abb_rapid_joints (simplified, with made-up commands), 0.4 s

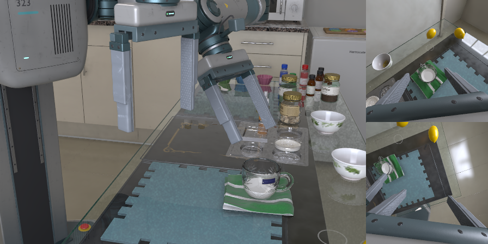R joints 100 27 -86 87 -81 99 -119, 654 -135 984, 0 0 -100, 0 -100 0, 128. L joints 89 33 -91 115 54 -82 81, 682 108 892, 58 -4 -82, -6 -100 0, 109. Torso joints 601. Camera 1082 -575 1189, -61 71 -34, 76 65 1
T_ROB_R: MoveAbsJ [100.2,27.5,-86.0,87.2,-81.5,99.1,-119.3], v10, fine, tool0;
T_ROB_R: g_MoveTo 128.0;
T_ROB_L: MoveAbsJ [89.3,33.0,-90.8,114.6,54.0,-82.5,81.1], v10, fine, tool0;
T_ROB_L: g_MoveTo 108.6;
Set_torso [600.7];

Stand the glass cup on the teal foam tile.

T_ROB_R: MoveAbsJ [100.2,27.5,-86.0,87.2,-81.4,99.1,-119.3], v10, fine, tool0;
T_ROB_L: MoveAbsJ [89.6,33.1,-90.6,114.8,54.5,-82.8,81.0], v10, fine, tool0;
